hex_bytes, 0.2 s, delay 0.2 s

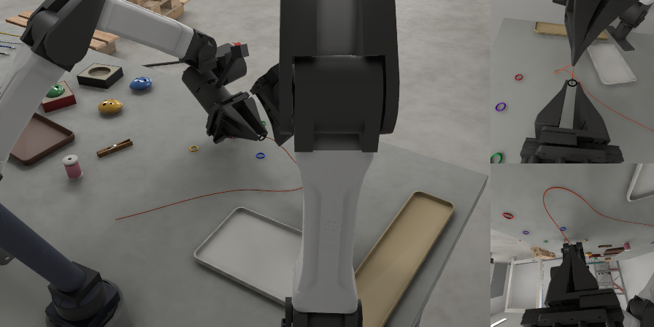R 34 488 691, -44 77 46, -68 4 -73, 0. L -2 495 730, 56 45 -70, -78 0 -63, 17. Camera 576, -3 61 79, 100 5 0

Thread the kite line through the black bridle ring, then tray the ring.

7CF7F583C800800800FFF800800800800800800CCE
